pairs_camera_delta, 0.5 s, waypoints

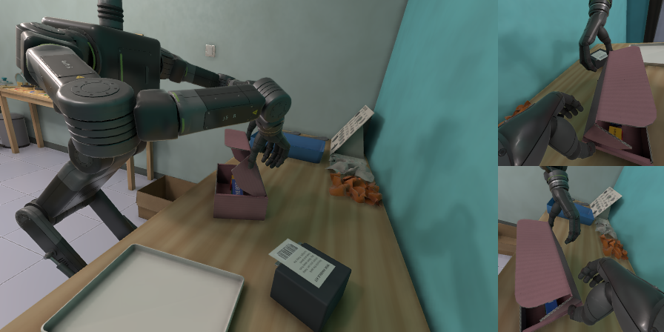R 28 -11 686, -35 80 49, 61 -20 76, 53, tips 15 13 124, 21 81 125, 4 81 125, -13 78 122, -27 80 110. L 20 -73 877, -30 94 17, -67 -34 66, 63, tips 15 -8 125, 21 -86 126, 4 -86 125, -12 -85 122, -28 -88 109. Base. Camera 423, 12 -92 -37

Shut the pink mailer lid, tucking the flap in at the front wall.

R: position x=-1 y=-12 z=-7 rotation rx=-2.9 ry=+1.3 rz=+1.2 grip=+11 thumb thumb_x=+0 thumb_y=-5 thumb_z=+0 index index_x=+0 index_y=+6 index_z=+0 middle middle_x=+0 middle_y=+5 middle_z=+0 ring ring_x=+0 ring_y=+9 ring_z=+0 little little_x=+0 little_y=+10 little_z=+0 | L: position x=+5 y=-1 z=+2 rotation rx=-0.1 ry=+2.7 rz=+1.7 grip=+2 thumb thumb_x=+0 thumb_y=+1 thumb_z=+0 index index_x=+0 index_y=-1 index_z=+0 middle middle_x=+0 middle_y=-1 middle_z=+0 ring ring_x=+0 ring_y=-2 ring_z=+0 little little_x=+0 little_y=-1 little_z=+0 | base forward=+0 left=+0 turn_left=+0.0
